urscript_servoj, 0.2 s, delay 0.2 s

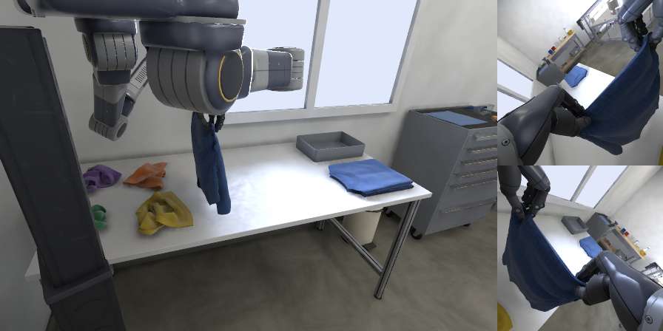R joints -26 85 -96 92 43 -102 111, 339 187 1190, 14 2 -99, 99 9 14, 3, tips 11 33 125, 22 50 126, 4 52 127, -12 47 122, -28 48 109. L joints 86 39 -46 102 73 -98 -46, 403 384 1191, 12 -8 -99, -80 58 -14, 0, tips 23 -37 125, 22 -54 127, 5 -49 126, -11 -43 120, -27 -49 109. Torso joints 813. Base. Camera -104 -548 1491, 57 69 -46, 78 -62 4
servoj([-0.4506, 1.4757, -1.6677, 1.6089, 0.7425, -1.7791, 1.9298]) # right
rq_move(246) # right
set_thumb([0.011, 0.033, 0.125]) # right
set_index([0.022, 0.050, 0.126]) # right
set_middle([0.004, 0.052, 0.127]) # right
set_ring([-0.012, 0.047, 0.122]) # right
set_little([-0.028, 0.048, 0.109]) # right
servoj([1.5033, 0.6815, -0.8115, 1.7868, 1.2736, -1.7022, -0.8018]) # left
rq_move(255) # left
set_thumb([0.023, -0.037, 0.125]) # left
set_index([0.022, -0.054, 0.127]) # left
set_middle([0.005, -0.049, 0.126]) # left
set_ring([-0.011, -0.043, 0.120]) # left
set_little([-0.027, -0.049, 0.109]) # left
set_torso([0.813])
set_base([0.000, 0.000, 0.0000])

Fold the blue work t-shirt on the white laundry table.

servoj([-0.4760, 1.4034, -1.7259, 1.5837, 0.6716, -1.7537, 1.9790]) # right
rq_move(255) # right
set_thumb([0.022, 0.079, 0.100]) # right
set_index([0.018, 0.024, 0.112]) # right
set_middle([0.005, 0.035, 0.118]) # right
set_ring([-0.012, 0.042, 0.118]) # right
servoj([1.5449, 0.5979, -0.8436, 1.7493, 1.2307, -1.6906, -0.9226]) # left
set_thumb([0.022, -0.081, 0.099]) # left
set_index([0.018, -0.024, 0.112]) # left
set_middle([0.005, -0.037, 0.119]) # left
set_ring([-0.011, -0.043, 0.119]) # left
set_base([0.000, 0.000, 0.0002])
